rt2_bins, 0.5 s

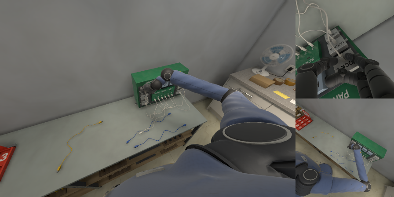R 775 -292 284, 65 10 -75, 38 82 44, 0, tips 0 -30 171, 15 9 177, -15 -25 119. Base. Head -24 47. Camera 129 -40 926, 62 -27 -73, -40 -92 0

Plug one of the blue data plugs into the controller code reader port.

0 117 127 139 127 128 129 255 128 128 127 128 129 129 128 128 128 128 128 128 128 128
